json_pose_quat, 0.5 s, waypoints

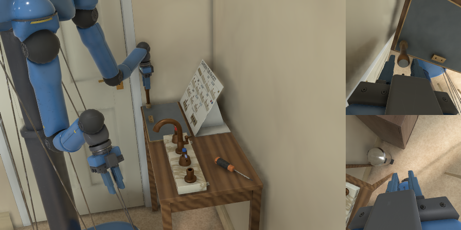R 330 -425 271, 29 -24 -93, -64 -77 0, 24. L 224 649 151, 0 0 -100, 44 -90 0, 39. Base. Camera 654 -1325 1009, -13 88 -47, 99 12 -6
{"right": {"position": [0.330, -0.425, 0.271], "rotation": [0.066, 0.922, -0.335, 0.181], "gripper": 0.024}, "left": {"position": [0.224, 0.649, 0.151], "rotation": [0.002, 0.974, 0.226, 0.001], "gripper": 0.039}, "base": [0.000, 0.000, 0.000]}

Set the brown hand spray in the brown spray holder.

{"right": {"position": [0.330, -0.426, 0.271]}, "left": {"position": [0.225, 0.648, 0.136], "rotation": [0.001, 0.974, 0.227, 0.001]}}
